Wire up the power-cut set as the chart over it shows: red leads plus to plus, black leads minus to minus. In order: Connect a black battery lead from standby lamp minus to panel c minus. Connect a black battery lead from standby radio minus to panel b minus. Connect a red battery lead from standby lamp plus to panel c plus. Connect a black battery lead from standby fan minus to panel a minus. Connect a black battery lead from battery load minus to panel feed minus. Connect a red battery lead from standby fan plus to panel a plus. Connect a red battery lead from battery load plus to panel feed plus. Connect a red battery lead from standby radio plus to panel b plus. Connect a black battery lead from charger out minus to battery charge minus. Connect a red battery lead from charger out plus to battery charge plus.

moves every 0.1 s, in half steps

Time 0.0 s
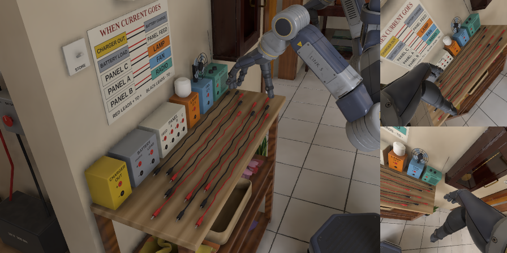C533 R601613576500600500432500573096t515488623i521606624m504606625r487607622l472604602e643629531 L539618477500600500568500427096t515512623i521394624m504394625r487393622l472396602e596616415

R504498499 L504498499
B500503502
B501509506
B503519512
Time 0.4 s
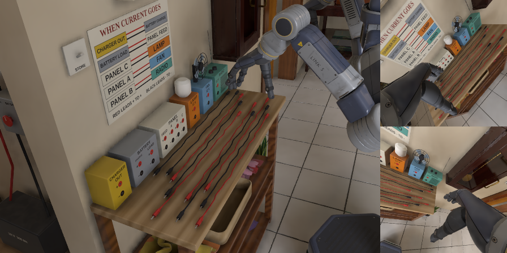C533 R599613574500600500431500572096t515488623i521606624m504606625r487607622l472604602e641629530 L538617474500600500569500428096t515512623i521394624m504394625r487393622l472396602e596616414

R497500497 L497502497 B504528518
B505537524
B506544528
B507549532
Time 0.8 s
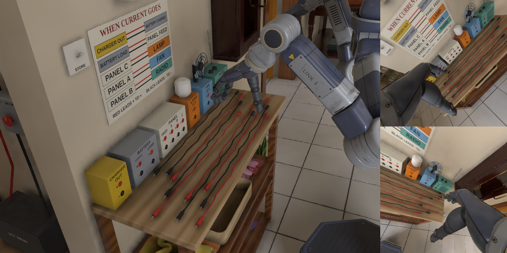C533 R578613557500600500426500567096t515488623i521606624m504606625r487607622l472604602e627629519 L525618453500600500574500433096t515512623i521394624m504394625r487393622l472396602e589616400

B507553535
B507556537
B507558537
B507557537
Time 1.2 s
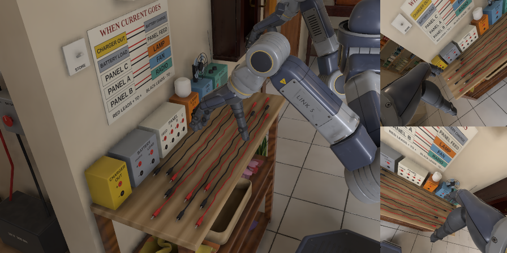C533 R553613531500600500418500558096t515488623i521606624m504606625r487607622l472604602e605629499 L511618422500600500581500442096t515512623i521394624m504394625r487393622l472396602e581616376

B506555536
B506551533
B506545530
B505539526
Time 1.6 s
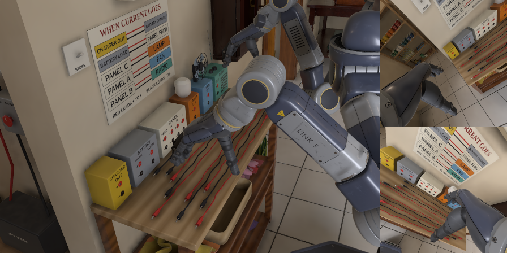C533 R533613505500600500413500550096t515488623i521606624m504606625r487607622l472604602e588629478 L502618392500600500587500450096t515512623i521394624m504394625r487393622l472396602e576616353

B504531520
B503523514
B502513509
hold
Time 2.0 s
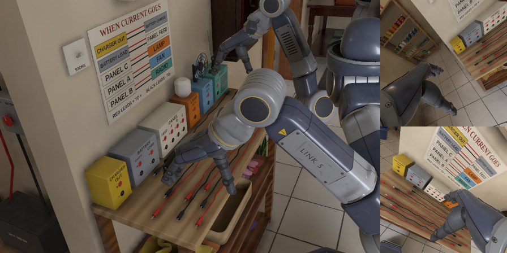C533 R526613494500600500411500546096t515488623i521606624m504606625r487607622l472604602e580629468 L500618381500600500589500454096t515512623i521394624m504394625r487393622l472396602e575616342

hold
B500500500
R502506500e500506498 L502506500e500508500
R499518494e500520498 L499522494e500522500
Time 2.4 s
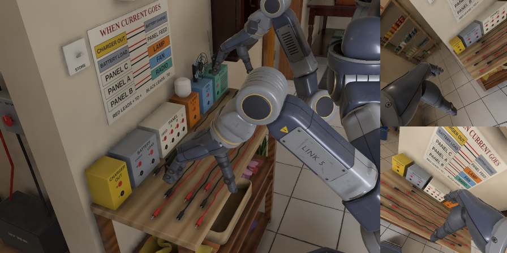C533 R526614495500600500411500546096t515488623i521606624m504606625r487607622l472604602e580630467 L500619382500600500589500454096t515512623i521394624m504394625r487393622l472396602e575617342

R501534494e500534500 L501536494e500536500
R502546500e504546500 L502546500e502546502
R504552504e506550501 L504548504e504548502
R506548503e504548500 L506544505e502546502
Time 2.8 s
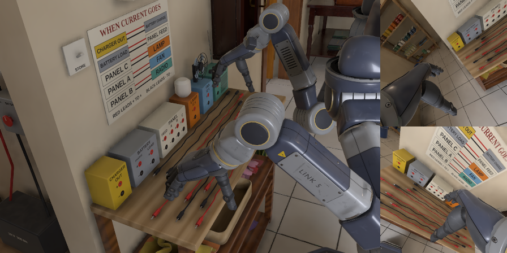C533 R526625495500600500411500546096t515488623i521606624m504606625r487607622l472604602e581639467 L500629381500600500589500454096t515512623i521394624m504394625r487393622l472396602e575626343

R504544500e502544500 L504542502e502546502
R502538500e500540500 L502540500e500542500
R502528500e492532497 L502530500e496534498
R504512500e490516497 L504512500e494518495
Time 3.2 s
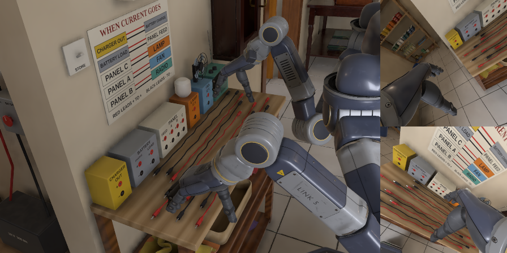C533 R526632495500600500411500546096t515488623i521606624m504606625r487607622l472604602e581648467 L500637381500600500589500454096t515512623i521394624m504394625r487393622l472396602e575635343

hold
hold
hold
hold
L502500500 E499500
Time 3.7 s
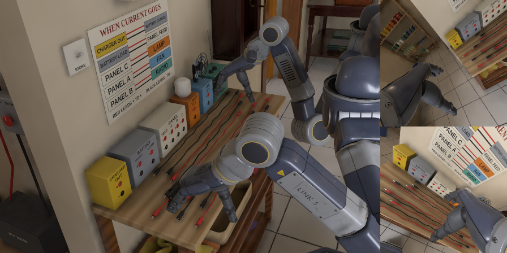C533 R526632495500600500411500546096t515488623i521606624m504606625r487607622l472604602e580648467 L500637381500600500589500454096t515512623i521394624m504394625r487393622l472396602e575635342

E484498
E455494
E422490
E399487
